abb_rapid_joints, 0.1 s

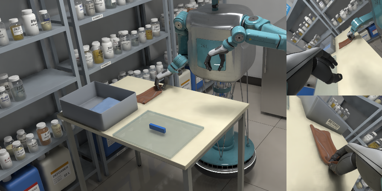R joints -13 13 -24 135 -43 -99 68, 320 -268 14, 10 -13 -99, 60 -78 17, 0, tips 17 43 122, 24 56 125, 4 54 124. L joints 82 66 -61 126 102 -64 -13, 401 175 263, 3 -8 -100, -33 94 -9, 30, tips 15 -24 125, 21 -69 126, 4 -69 126. Torso joints 301. Base. Camera 1858 994 953, -66 -61 -44, -63 76 -12
T_ROB_R: MoveAbsJ [-12.5,13.0,-24.5,135.4,-43.5,-98.9,68.1], vmax, fine, tool0;
T_ROB_R: g_MoveTo 0.0;
T_ROB_R: Set_thumb [16.9,42.9,122.1];
T_ROB_R: Set_index [24.1,55.7,124.6];
T_ROB_R: Set_middle [3.7,54.4,124.0];
T_ROB_L: MoveAbsJ [81.7,66.4,-61.4,125.6,102.4,-64.0,-13.4], vmax, fine, tool0;
T_ROB_L: g_MoveTo 30.1;
T_ROB_L: Set_thumb [15.4,-24.2,124.6];
T_ROB_L: Set_index [20.8,-69.4,125.7];
T_ROB_L: Set_middle [4.2,-69.2,125.6];
Set_torso [301.0];
Set_base [0.0,0.0,0.0];

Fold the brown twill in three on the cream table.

T_ROB_R: MoveAbsJ [-12.0,13.4,-23.4,136.7,-41.1,-99.6,66.1], vmax, fine, tool0;
T_ROB_R: Set_thumb [18.6,64.9,111.5];
T_ROB_R: Set_index [20.0,38.7,116.9];
T_ROB_R: Set_middle [4.3,47.4,120.6];
T_ROB_L: g_MoveTo 30.2;
T_ROB_L: Set_thumb [14.7,-25.0,124.5];
T_ROB_L: Set_index [20.8,-69.5,125.7];
T_ROB_L: Set_middle [4.2,-68.6,125.5];
Set_base [0.0,0.2,0.0];
